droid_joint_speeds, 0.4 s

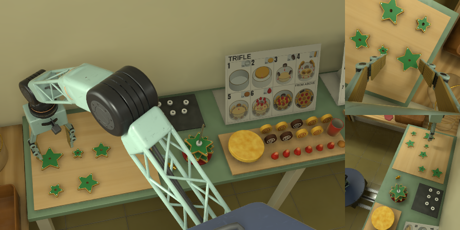R joints -33 50 82 0 48 18, 793 492 87, 0 0 -100, -26 97 0, 104. Torso joints 148. Base. Camera -92 374 1424, 57 -21 -80, -24 -97 8

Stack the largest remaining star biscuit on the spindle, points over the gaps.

[-0.03, 0.09, -0.08, 0.00, -0.01, 0.03, 0.41, 0.000, 0.000, 0.000, 0.000]
